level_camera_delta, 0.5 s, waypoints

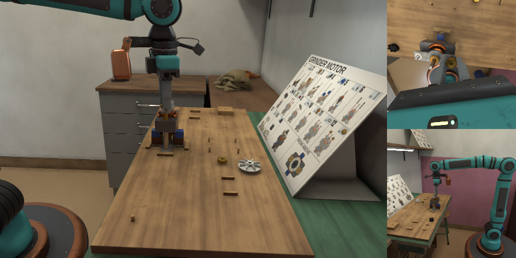R -69 196 664, 0 100 1, 32 1 -95, 26. Camera 357, 1 38 93, 100 -2 0

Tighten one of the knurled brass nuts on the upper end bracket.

R500500500499369500504
